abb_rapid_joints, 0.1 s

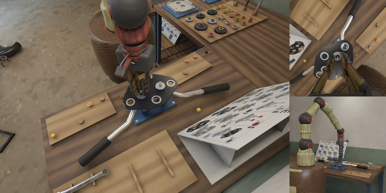R joints 12 0 36 102 0 42 -147, 494 -94 1000, -1 0 -100, -70 -71 0, 22. Torso joints 245. Camera 807 -197 1422, -54 20 -82, 43 90 -7
MoveAbsJ [11.6,-0.5,36.1,102.0,0.0,42.5,-146.8], vmax, fine, tool0;
g_MoveTo 22.0;
Set_torso [244.9];

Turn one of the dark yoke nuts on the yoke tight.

MoveAbsJ [11.6,-0.5,36.1,102.0,0.2,42.5,-146.7], vmax, fine, tool0;
